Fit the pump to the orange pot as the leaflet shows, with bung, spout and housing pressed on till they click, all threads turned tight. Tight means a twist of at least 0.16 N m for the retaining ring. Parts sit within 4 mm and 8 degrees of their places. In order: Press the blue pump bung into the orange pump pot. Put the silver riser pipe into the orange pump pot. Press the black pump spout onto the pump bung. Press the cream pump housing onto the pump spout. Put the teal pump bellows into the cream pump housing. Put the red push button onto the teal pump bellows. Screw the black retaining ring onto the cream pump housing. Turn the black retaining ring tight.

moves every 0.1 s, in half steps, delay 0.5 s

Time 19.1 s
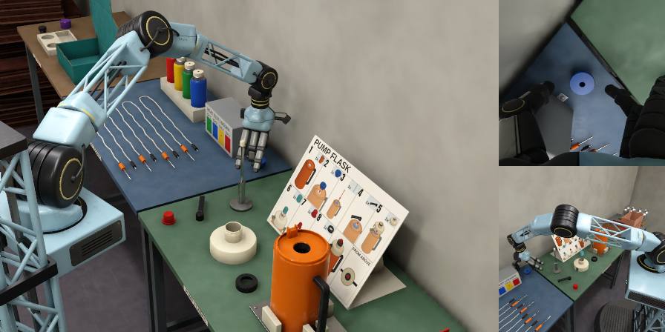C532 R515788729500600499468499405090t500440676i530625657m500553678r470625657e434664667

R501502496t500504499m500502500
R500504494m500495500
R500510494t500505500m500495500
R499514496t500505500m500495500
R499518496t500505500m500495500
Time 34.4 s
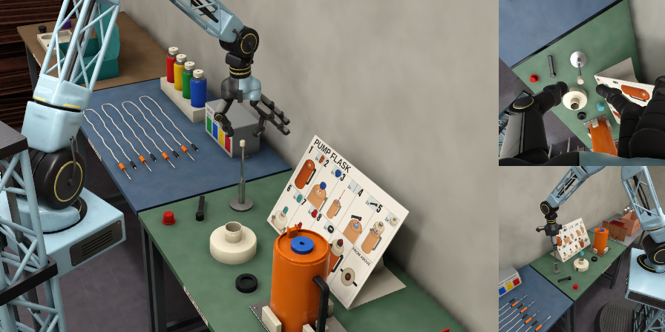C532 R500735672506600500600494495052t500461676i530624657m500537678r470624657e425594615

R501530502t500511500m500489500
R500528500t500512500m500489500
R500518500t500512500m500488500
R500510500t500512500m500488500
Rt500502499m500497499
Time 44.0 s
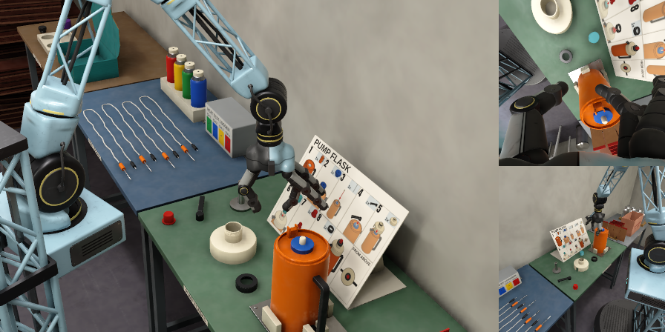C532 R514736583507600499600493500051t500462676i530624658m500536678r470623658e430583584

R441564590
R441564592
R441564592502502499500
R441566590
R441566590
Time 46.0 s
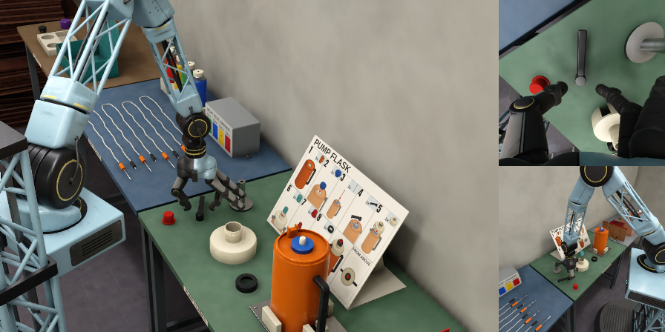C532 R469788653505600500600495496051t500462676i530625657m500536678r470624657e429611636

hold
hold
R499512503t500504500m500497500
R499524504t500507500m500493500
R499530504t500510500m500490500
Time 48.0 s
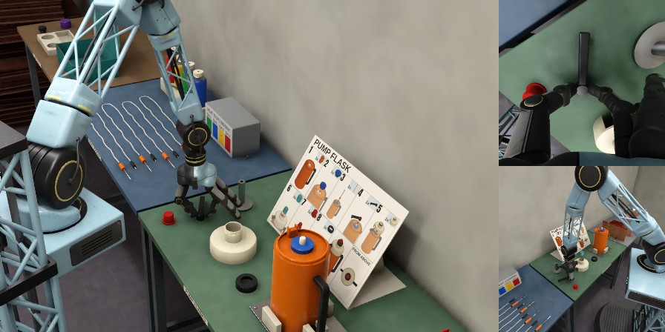C532 R469795654505600500600495496017t500480675i530612667m500520678r470611667e434616639

R528390455500492500500t500523490i500500499m500464482
R542398434498490501500t500526488i500498501m500459478e472436419
R552414418498488501500t500530485i500495502m500455473r500497501e491448419
R561432407498486501500t500533483m500451469e509458422
R566444399498486501500t500536480i500496502m500447464e518468425
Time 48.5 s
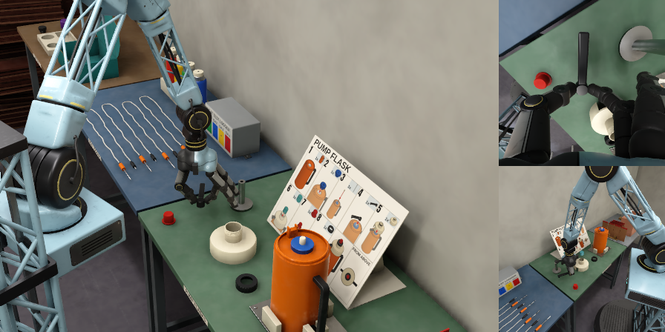C532 R470776652505600500600495499018t500479675i530601674m500520678r470599675e423602629

R565454395498484501500i500497501e524474429
R567458395498484501500t500535481e523480434
R567460395500484500500e522482438
R568460397500484500500e521486441
R568460397498484501500
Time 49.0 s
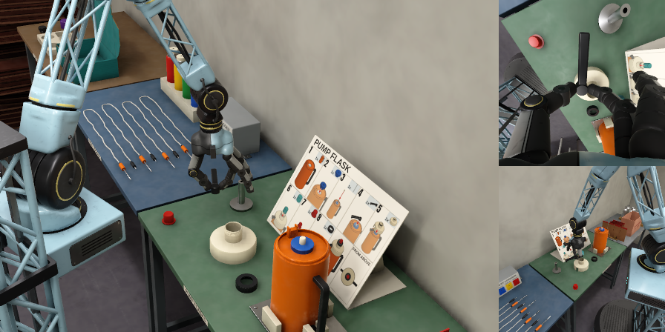C532 R485754630505600501599495510017t500479675i530597675m500519678r470594676e422588606

R567460395498484501500
R567458395497484499500
R565460395497484499500
R568460397500486500500
R568460397500488500500
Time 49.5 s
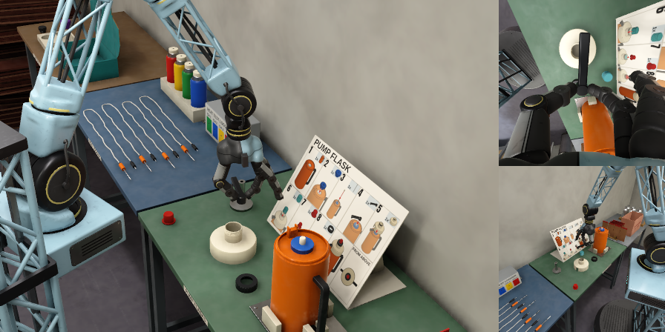C532 R503743601504600502597495526016t500480675i530594676m500520678r470594676e428584588

R566462397500488500500
R563468402497490499500
R555478415497492499500
R542490434
R525502460500498500500t500530485i500498501m500452470r500498501
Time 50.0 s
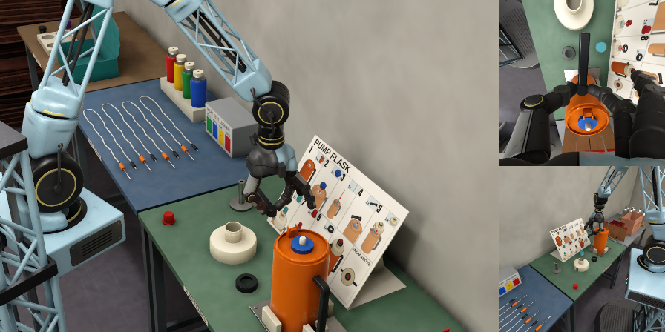C532 R521731572504600502592495539016t500480675i530594676m500520678r470594676e434583576

R513514481t500525488i500497501m500458476r500497501
Rt500520492i500494502m500465482r500494502
R500504500t500515494i500497501m500472487r500497501
R498500501499500498500i500501500r500501500
Rt500516494i500503499r500503499
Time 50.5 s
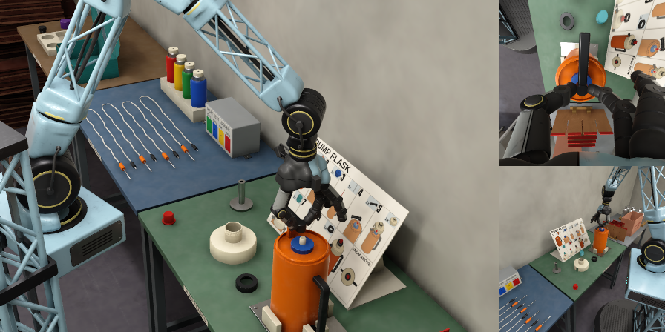C532 R534727552504600503589495545017t500480675i530594677m500520678r470593677e443585570

hold
hold
R500500500501498502500i500502499r500502499
R501504502503498503500
R501510502
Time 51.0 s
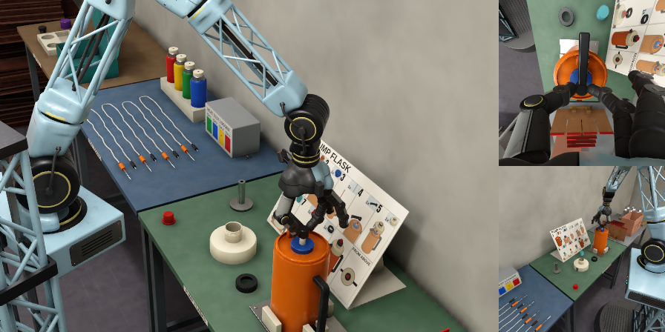C532 R534728551504600502589495545018t500479675i530592677m500520678r470592677e444586570

R500514500
R497514499501500502500
R499514498
R500512500e509506508
R500510500
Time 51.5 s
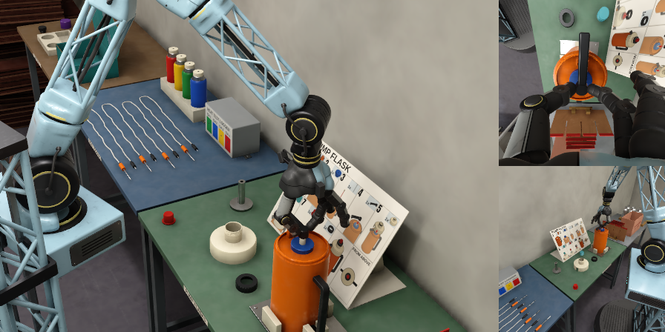C532 R534730552503600504589496546018t500478675i530594676m500519678r470594676e445587570

R500512500
R500514500
R500516500
R498518501t500519493m500470486
R500522500t500522491m500465482
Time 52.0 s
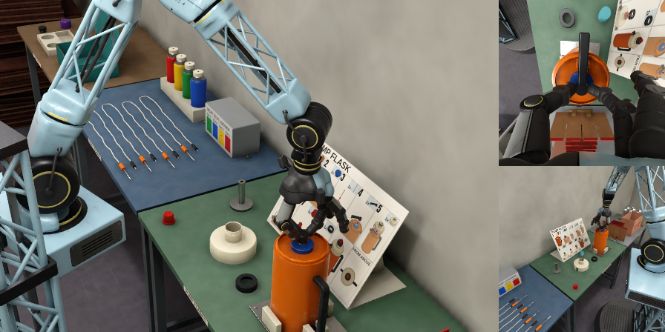C532 R534733551502600504589496546018t500478675i530594676m500519678r470594676e448588571

R500524500t500526488m500460478
Rt500530485m500457475
Rt500533483m500452471
R500520500t500536480m500448466
Rt500535481
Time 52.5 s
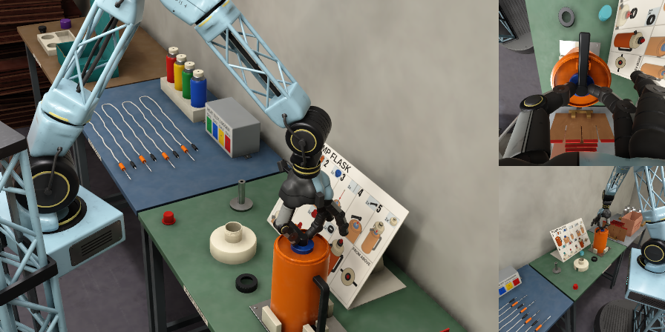C532 R534735551503600504589496546017t500479675i530594676m500519677r470594676e450589571

R500518500t500527487m500458477
R500508500t500509497m500484495
R500498500t500499500m500499500
R500496500m500499500
R500494500t500499500m500499500
R500482500m500499500
R499470503t500498500i500502499m500502500r500502499
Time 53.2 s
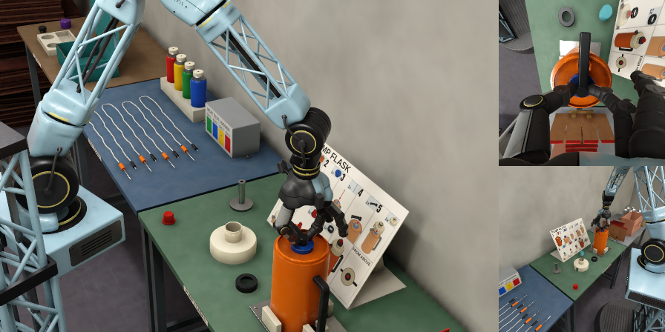C532 R534735551502600504589496546017t500479674i530594676m500520677r470594676e450589571

R494468508t500493500i500511494m500507499r500512494
R490478520500498500500t500489501i500517491m500511500r500520489
R477502541500496500500t500487501i500522487m500513501r500520488
R464524560498494501500t500487501i500517489m500512501r500517488
R455542575498492501500t500487500i500512492m500512500r500511491
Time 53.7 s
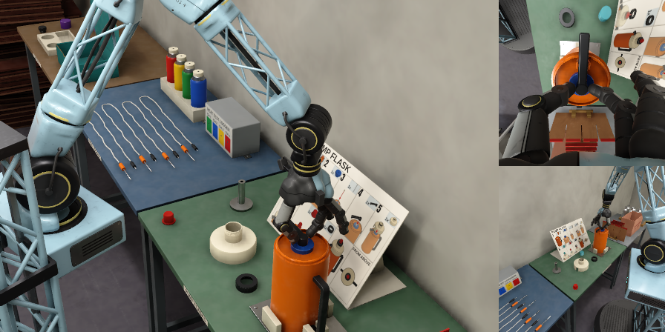C532 R534731552502600504589496546023t500476675i530595676m500522678r470595676e447588571

R450552585498490501500t500487500i500507494m500512500r500508494
R446558588498488501500t500487500i500505496m500512500
R445560591498486501500t500490500m500509500
R444558589499486503500t500493500
R446558588501486502500e507514548
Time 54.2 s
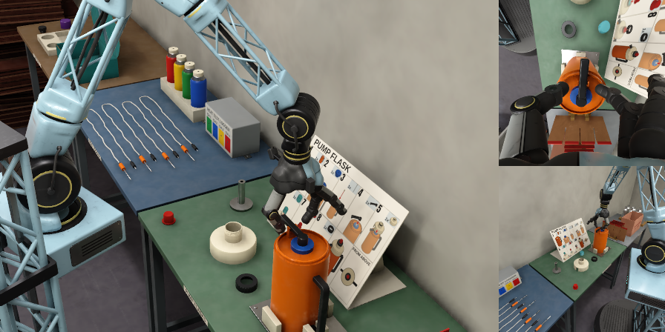C532 R527734564502600503587497550055t500460676i530620661m500539678r470620661e442586574

R447560590500486500500e508518552
R447560590498486501500r500500499
R446560588498486501500
R448560588500488500500r500502498
R453556578500490500500r500503497
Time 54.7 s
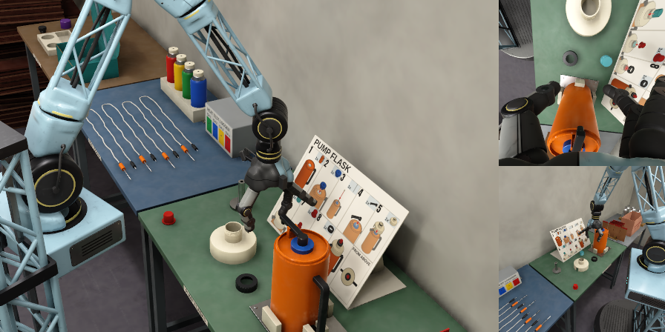C532 R512750588501600502580498560080t500447676i530625657m500551678r470624657e442588585

R459550563r500503497
R474540542501496502500r500505496
R486530523
R494516508502498499500r500505496
hold
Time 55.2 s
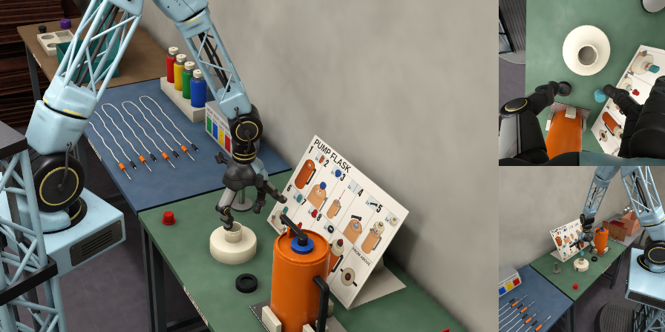C532 R498766612501600499572500569081t500447676i530625657m500551678r470621660e445595601

Rr500501499
R502500499
hold
R500500500
R498508501t500504500m500496500
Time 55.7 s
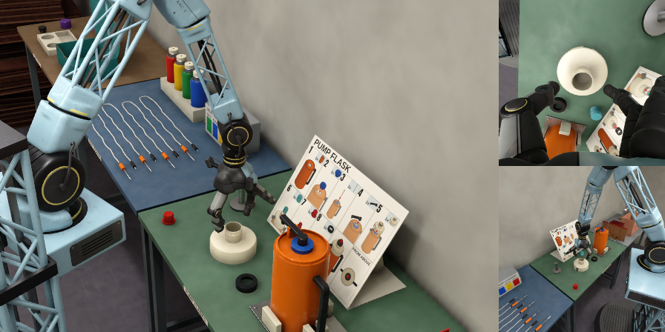C532 R494773618501600500571500571081t500447676i530625657m500551678r470624657e447599606

R499522503t500507500m500493500
R501538504t500510500m500490500
R501546502t500511500m500489500
R500542500t500512500m500489500
R500532500t500512500m500488500
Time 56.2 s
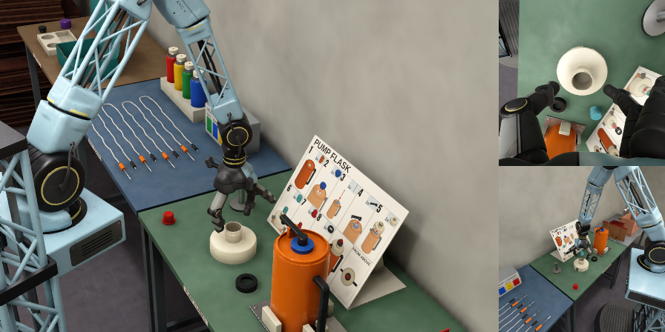C532 R494774618500600500571500571080t500447676i530625657m500550678r470625657e448599606

R500522500t500512500m500489500
Rt500508498i500499501m500488497r500498502
R500502500t500518494i500496504m500472490r500495504
R500502500t500530488i500492507m500455479r500493506
Rt500531487i500491507m500453477r500492506
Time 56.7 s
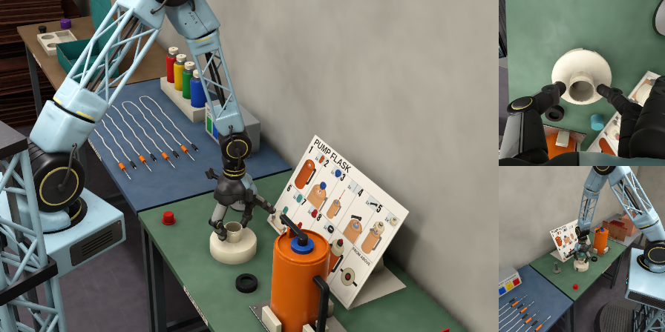C532 R494784619500600500571500571049t500462676i530625657m500535678r470625657e456606609

Rt500533487i500492507m500451476r500492506
Rt500532488i500492506r500492506
Ri500492505r500492505
Ri500492505r500492505
R500492500r500492505
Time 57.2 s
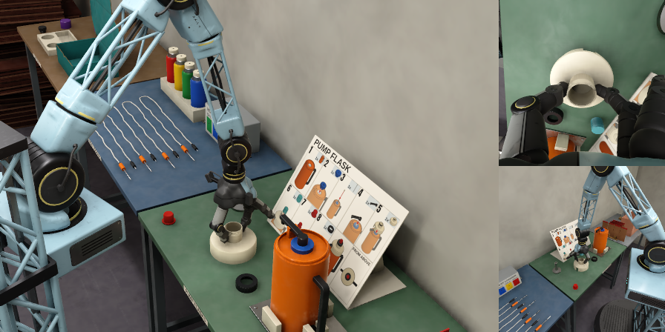C532 R494785619500600500571500571042t500466675i530618663m500531677r470618663e457607609

R500476500i500493504r500492505
R500450500r500492504
R500424500
R500402500500502500500i500497502e418442480
R500384500i500497501r500496501
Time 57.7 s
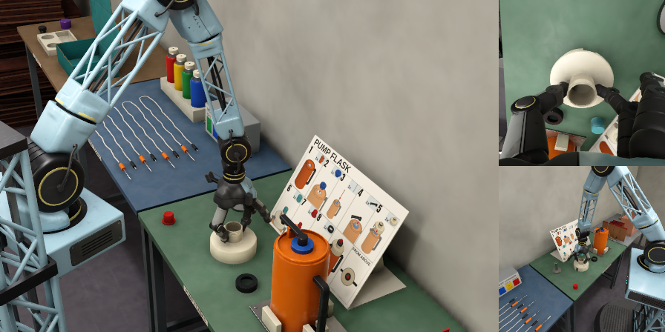C532 R495785619500600500571500571042t500467675i530606671m500532677r470606671e457607609

R500374500498504501500
R499370498498506501500
R506372492499508503500i500497501
R513376481499508503500
R526384462500506500500
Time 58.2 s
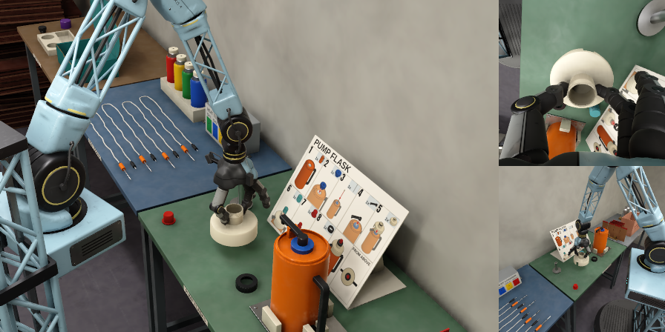C532 R495763619501600501571499570042t500467675i530599675m500532677r470597675e439593603

R536396442500506500500
R547414422498508501500
R556438407498506501500
R564462398498504501500
R566480391
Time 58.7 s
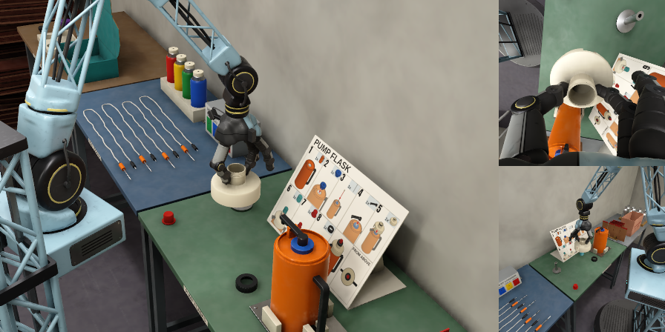C532 R497729614501600501575499566042t500467675i530595676m500532677r470594676e419580585

R566494391498502501500
R565498389
R566502391
R564502391e558520505
R559504401
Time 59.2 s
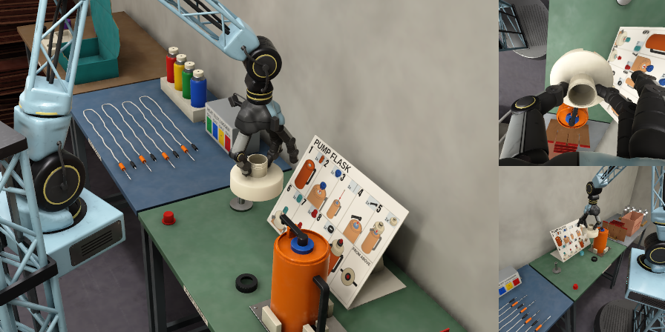C532 R512714589500600500578500562042t500467675i530595676m500532677r470594676e419578575

R549504417
R534508441
R520510464
R510508484
R503504495
